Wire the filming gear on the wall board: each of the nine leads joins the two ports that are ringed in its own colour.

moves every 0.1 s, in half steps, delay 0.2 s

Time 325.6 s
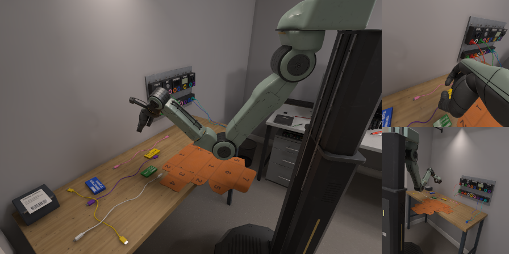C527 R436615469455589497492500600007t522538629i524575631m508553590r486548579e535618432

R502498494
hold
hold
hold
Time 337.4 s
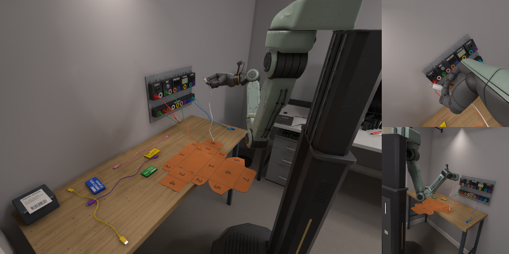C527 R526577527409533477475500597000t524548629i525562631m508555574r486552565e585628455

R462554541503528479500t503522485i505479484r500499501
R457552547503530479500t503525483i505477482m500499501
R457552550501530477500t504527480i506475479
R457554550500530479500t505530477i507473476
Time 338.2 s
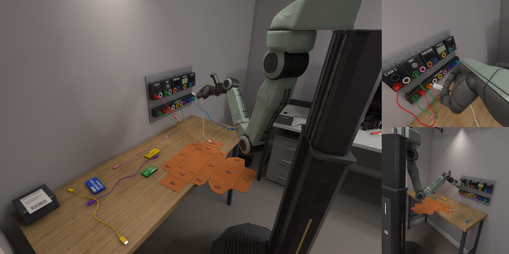C527 R510602548422561512516501599000t524549629i525562631m508554576r486552567e574628451

R458556551493534475500
R460558550490536475500
R460560550490538475500
R462556547488536477500
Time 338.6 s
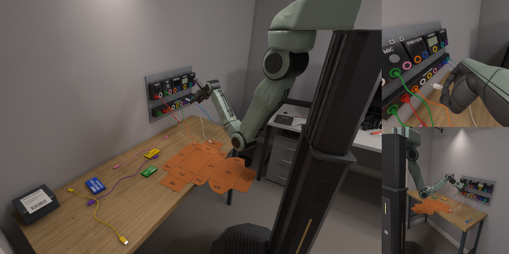C527 R502616560439575525539501592000t524549629i525562631m508554576r486552567e563624457

R463552545487532478500
R462546544489528482500
R459538544489522488500
R459526538494514492500
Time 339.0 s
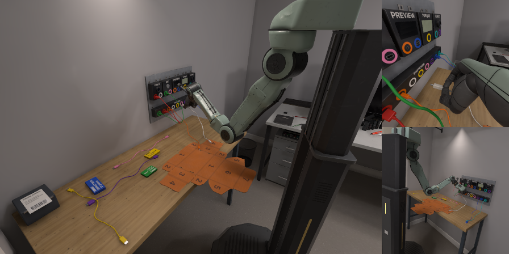C527 R494629570460586531561500579000t524549629i525562631m508554576r486552567e550616467

R461516530
R473508519
hold
R500498500t504529478i507473477
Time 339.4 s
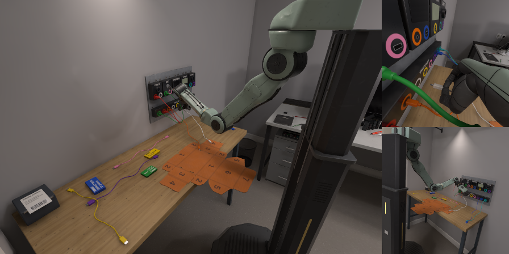C527 R486635578468590530568500574000t524549629i525562631m508554576r486552567e541609474

Rt504525482i506476481m500501499r500501499
Rt503522485i505479484m500501497r500501498
Rt502518489i504482488
R490504505t501515491i503486490m500500499
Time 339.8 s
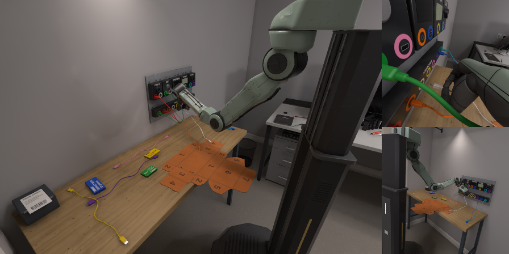C527 R486634578467589531568500574000t523549629i525562631m508554575r486552567e541609474

R481510513m500500501r500500501
R478508516m500500502
R481502513i503485490
R486500509
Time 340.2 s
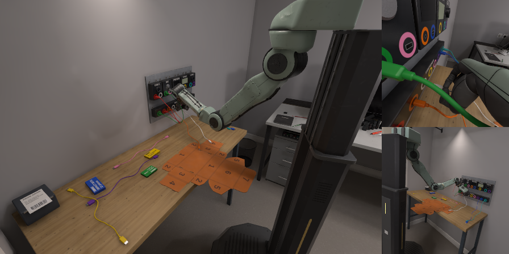C527 R483636580467589531568500574000t524548629i525562631m508555574r486552566e539606475

R489498506
R490496505
R492494503m500499501r500499501
R490494505t502519488i504482487
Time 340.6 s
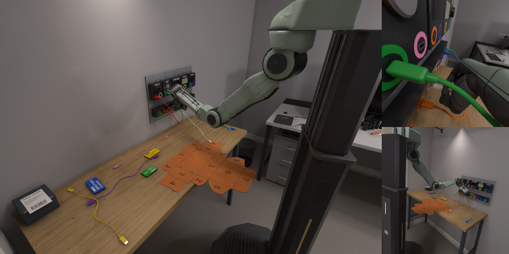C527 R480636582467589531568500574000t523548629i525562631m508555575r486552566e537604477

R488496508t503521486i505479485
R484496510t503524483i505477482
R481494513t504527480i506475479
R477494514t505529478i507473476
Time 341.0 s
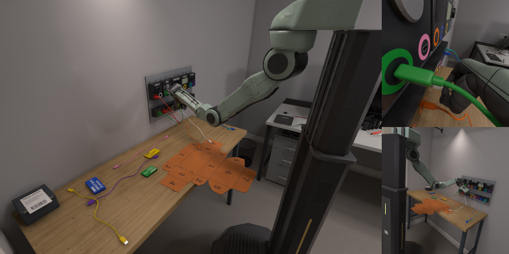C527 R479636583468590530568500573000t523548629i525562631m508554576r486551567e536603478

R478498513i507472476
R478498513
hold
hold
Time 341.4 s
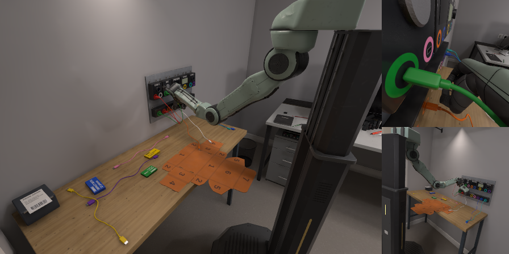C527 R478635583468590531568500573000t523549629i525562631m508554576r486551567e535601479

R492500506t504528480i506474478
R502500501500500500500t502518488i504483487m500500502r500499504
R504500498t500501496i501500496m500499509r500499506
R505496497498500499500t499492500i499510500m500499508r500496509
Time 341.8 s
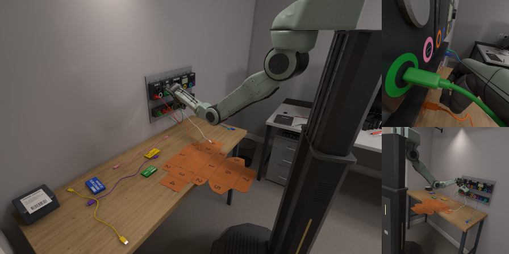C527 R478635583467589531568500573000t523549629i525562631m508554576r486551567e536603478

R514482491498498499500t499491500i499511500r500497508
R527468481498494499500t499491501i498511501m499500507r500499506
R541470472498480499500t499496501i499504501
R550478464498468499500t500499500
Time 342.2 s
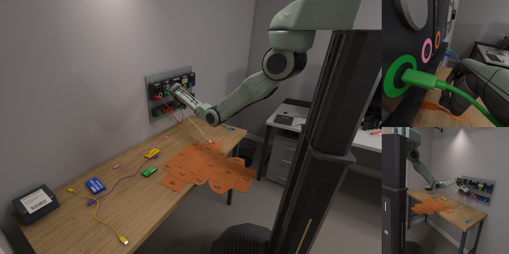C527 R480632582467590530567500574002t523541628i525572630m508553584r486547577e538605477

R557480462498464499500t500501500i500498500
R565478456497458497500
R570478450497450495500
R569488451497444495500
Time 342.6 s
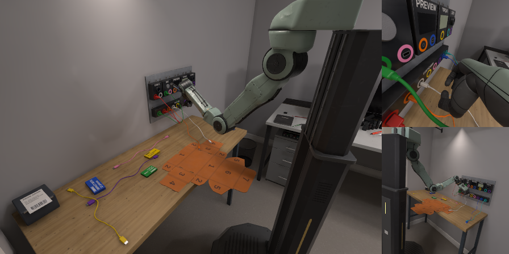C527 R492627573463590521548500588005t522539629i524574631m508552589r486548579e551615470

R565504456497442495500
R558522463498442493500
R552536468499442492500
R547542470499442492500
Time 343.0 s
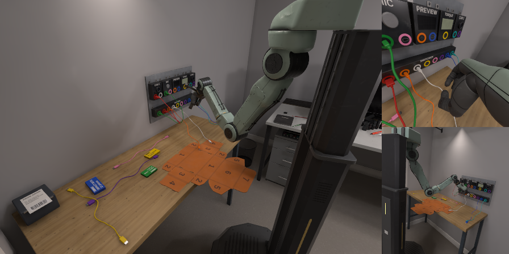C527 R507626562462592503507499600004t522540629i524573631m508552589r486548579e565622465

R545544470499442492500
R542546473501442496500
R541550474500440497500
R535554478497440500500
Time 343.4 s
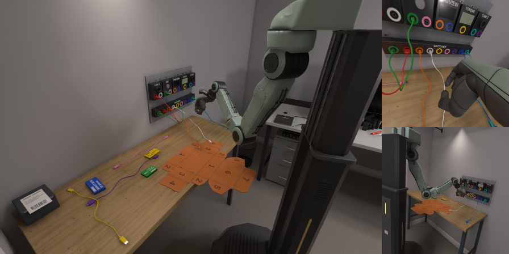C527 R517635555470595489464500593004t522540629i524573631m508552589r486548579e573624463

R531556482496442505500
R530558484495444506500
R527560484493444505500
R524558484492444503500
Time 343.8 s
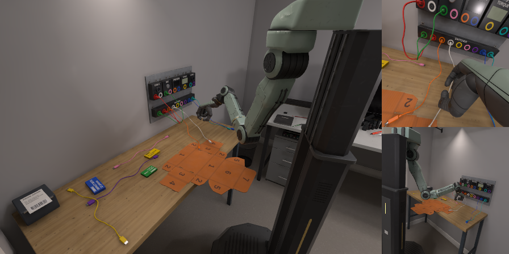C527 R525647549477594475426500568004t522540629i524573631m508552589r486548579e578623467

R522558484492444503500
R516548490493450502500
R508538494494456500500
R503528497497460500500
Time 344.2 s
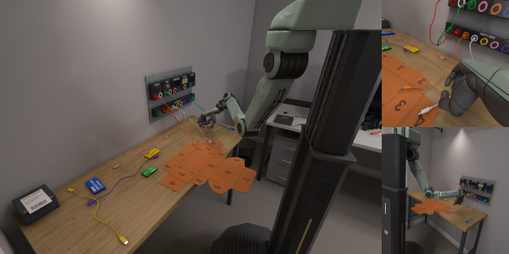C527 R531660545487591462405500531004t522540629i524573631m508552589r486548579e578616479

R498524499497462500500
R497522500498464499500
R497522503498464499500
R499520502498468499500
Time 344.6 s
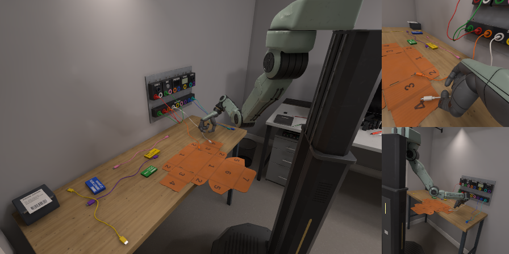C527 R532667544499590457400500500004t522540629i524573631m508552589r486548579e575608491

R500516500498474499500
R498510499500484500500
hold
hold
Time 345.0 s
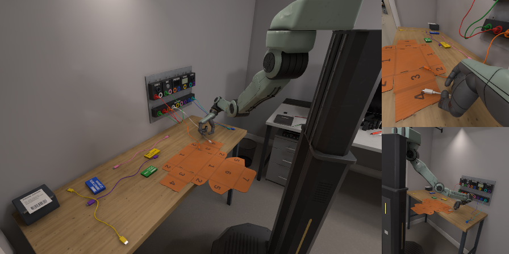C527 R532671545510589456402500478004t522540629i524573631m508552589r486548579e571598500

R501500498500500500500
hold
hold
R505504488500494500500
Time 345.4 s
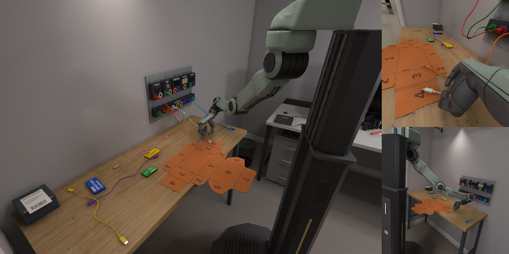C527 R532671545510590457403500477004t522540629i524573631m508552589r486548579e570598500

R511508472500486500500
R513514469500482500500
R514518472500484500500
R507522482500490500500
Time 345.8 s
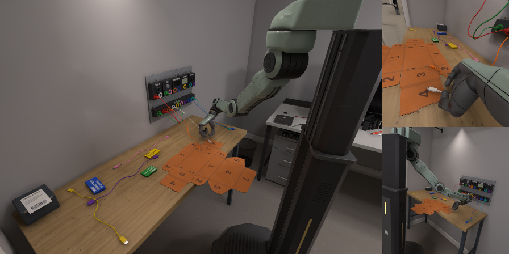C527 R534673540514590458405500468004t522540629i524573631m508552589r486548579e570601497

R502522494
R501514498
hold
hold
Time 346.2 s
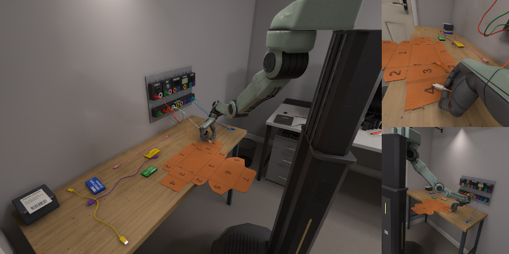C527 R535677538516590458407500464004t522540629i524573631m508552589r486548579e570601497

Ri500499500
Rt500503500i501495500
Rt500504500
Rt500504500i501495500
Rt500504500i500495500
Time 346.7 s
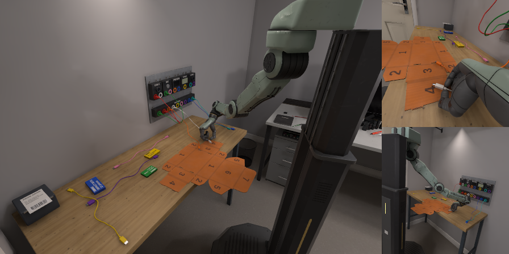C527 R536677538515590459407500464000t522542629i525570631m508552589r486548579e570601497

Rt500503500i500495500
Rt500503500i500495500
Rt501507495i502492495m500500499r500500499
Rt503519488i504482487m500500496r500500497
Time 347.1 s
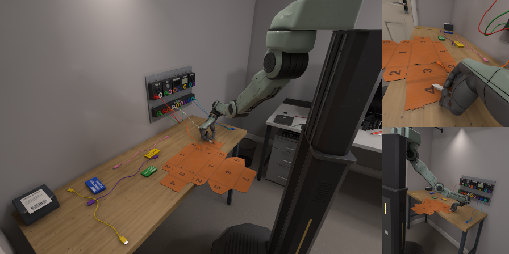C527 R535677538515590459407500464000t522544629i525566632m508552589r486548579e570601497

Rt505528480i507474478r500500496
Rt504529479i506473477m500500496
R497488503t505530479i507471477m500500496r500500497
R496474507r500500497
